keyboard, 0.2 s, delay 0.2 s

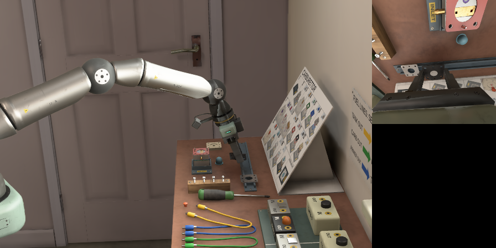R 126 784 1781, 32 95 0, 0 0 100, 49. Base. Camera 845, -2 35 94, 100 5 0

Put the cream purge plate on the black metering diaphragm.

> a36 r9 w17
